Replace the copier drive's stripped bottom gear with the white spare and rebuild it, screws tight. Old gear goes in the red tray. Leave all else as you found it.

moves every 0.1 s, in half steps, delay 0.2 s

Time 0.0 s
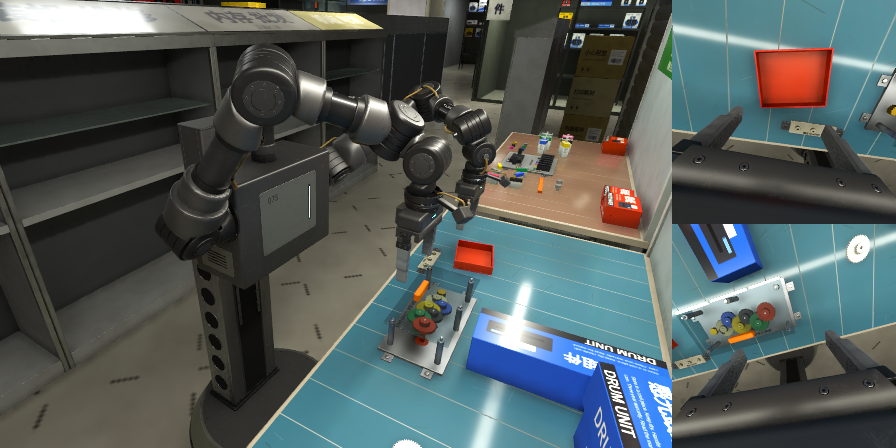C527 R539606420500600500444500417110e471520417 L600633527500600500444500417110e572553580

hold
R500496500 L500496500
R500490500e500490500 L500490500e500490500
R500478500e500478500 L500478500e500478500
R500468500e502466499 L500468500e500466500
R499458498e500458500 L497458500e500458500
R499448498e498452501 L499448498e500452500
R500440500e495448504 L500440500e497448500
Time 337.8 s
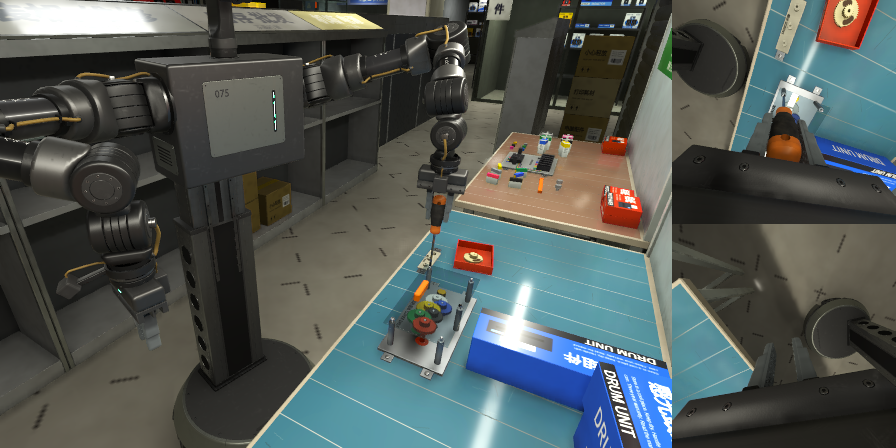C527 R422620380500600500430500571024e367530368 L564608478501600501589500454033e571511532

L501504502500620500500
L501504502501580502500
L500504500500536500500
hold
hold
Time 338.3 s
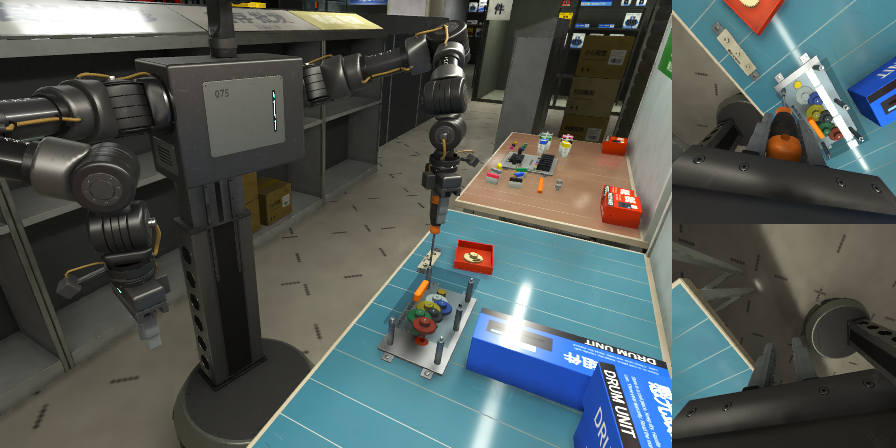C527 R422620380500600500430500571024e367530368 L564608478501600500518500402033e571511532

hold
L501498502
L501494502501492502500
L501492502501454502500
L500494500500410500500
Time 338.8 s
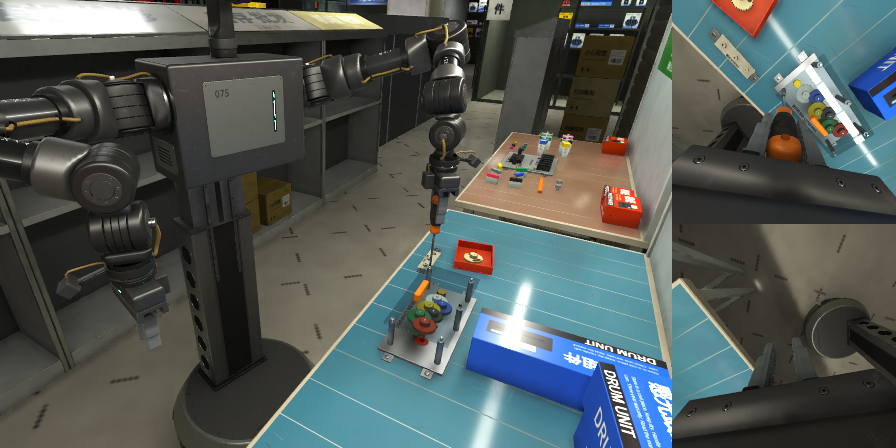C527 R422620380500600500430500571024e367530368 L564608478501600500511500401033e570511532

L498498501500382500500e503510500
L500500500500376500500
L500498500500376500500
L500498500500376500500
L500500500500376500500
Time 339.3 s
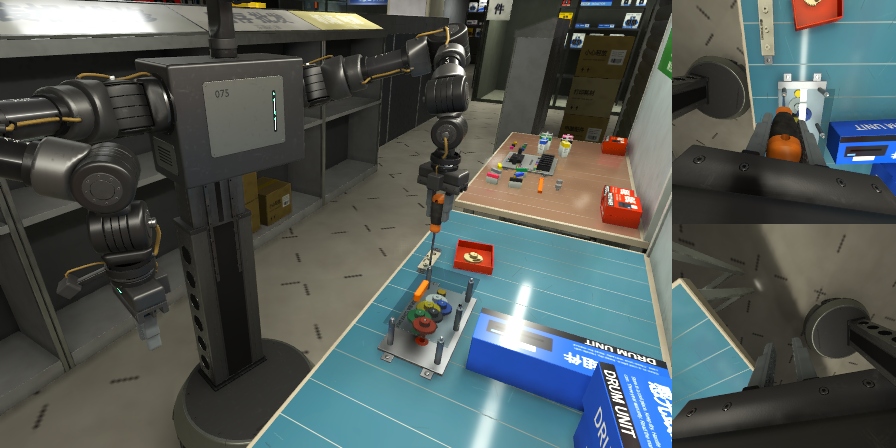C527 R422620380500600500430500571024e367530368 L564607478500600501579500438033e571512533

L501500502500374500500e504510505
L500500503500374500500
L498498501500374500500e500496503
L498500501500376500500e498496497
L500498500500376500500
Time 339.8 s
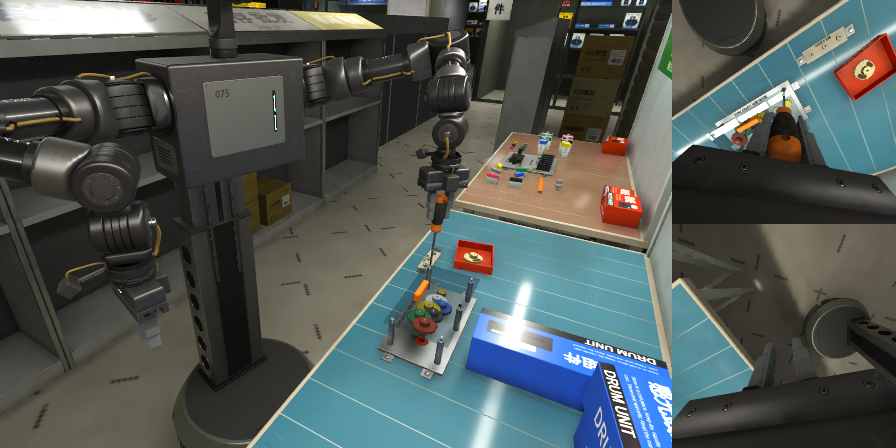C527 R422620380500600500430500571024e367530368 L564607478499600500593501537033e572516534

L498500501500376500500
L498500501501374502500e502510503
L498500501501374502500e498492501
L500498500500374500500
L499498498500376500500e499498498
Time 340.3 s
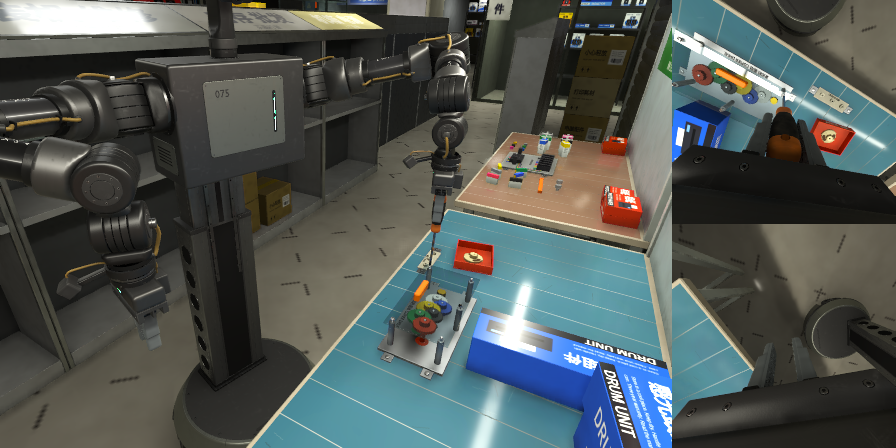C527 R422620380500600500430500571024e367530368 L563607478499600500525500597033e573517535

L497500500500376500500
L500500500500376500500e501504502
L500500500500374500500e498494497
L500498500501374502500
L499498498500380500500e500498500
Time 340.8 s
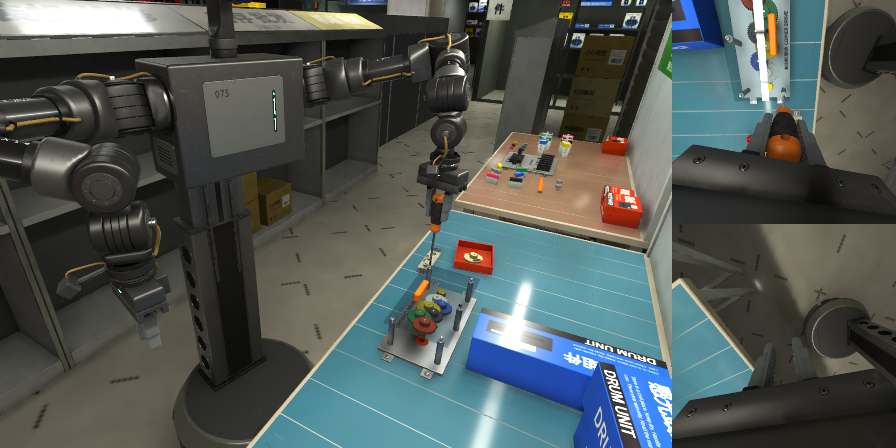C527 R422620380500600500430500571024e367530368 L563607478500600499429500570033e573517535

L500506500500406500500
L500510500500444500500
L500510500500514500500
L498504501500578500500
L498504501500616500500e497488500
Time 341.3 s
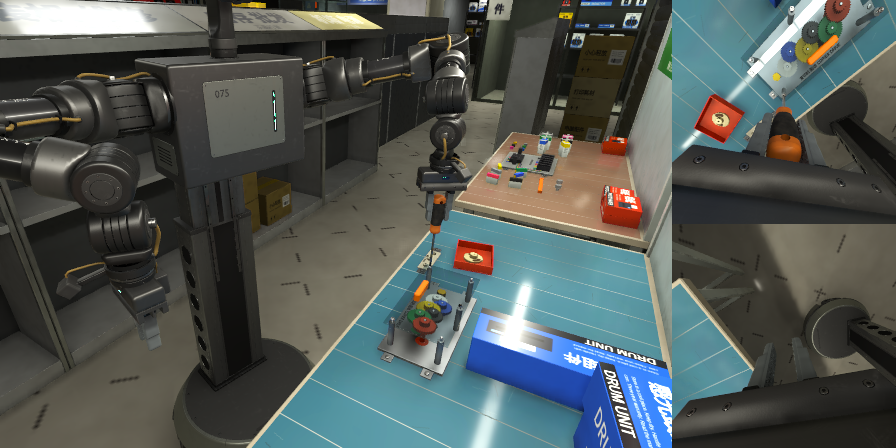C527 R422620380500600500430500571024e367530368 L563608478501600499400500493033e573517535

L501504502501626502500
L501504502501626502500
L501504502501628502500
L500504503500628500500
L500504503500628500500
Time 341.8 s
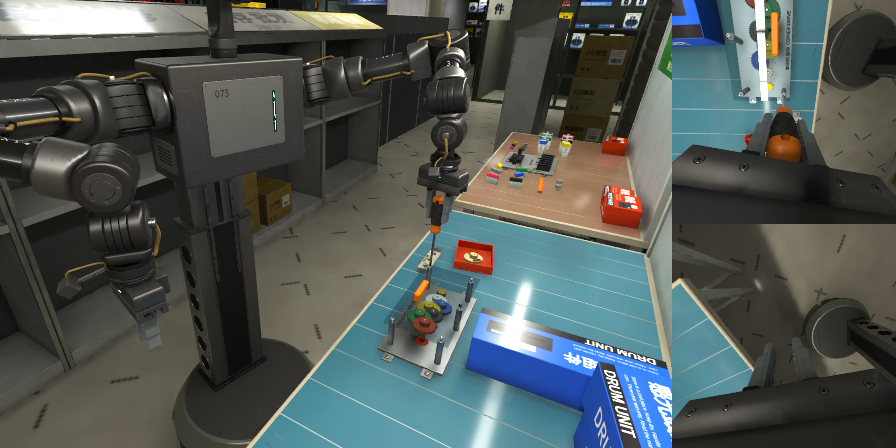C527 R422620380500600500430500571024e367530368 L563608478499600499427500568033e572515534

L498504501500628500500
L500504500500628500500e493486488
L501504502500628500500
L501504502501628502500
L500504500500628500500
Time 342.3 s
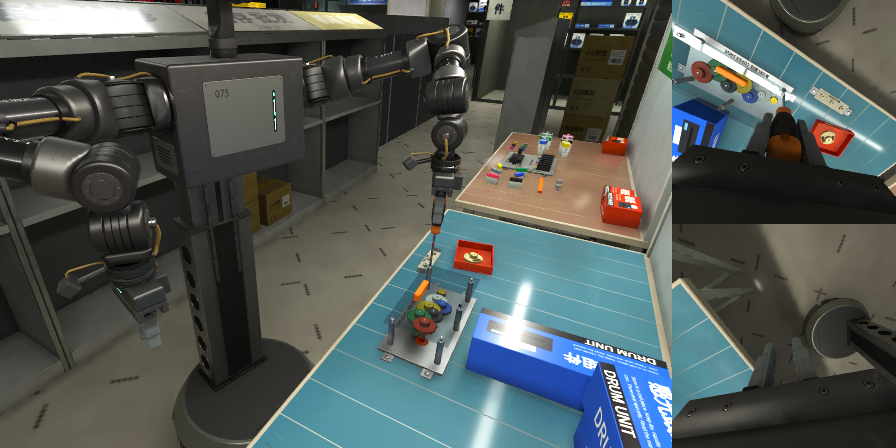C527 R422620380500600500430500571024e367530368 L563608478499600500533500595033e572513533

L500504500500630500500e500504497
L500504500500628500500
L501504502500628500500
L501504502500626500500e500504497
L500504500500628500500
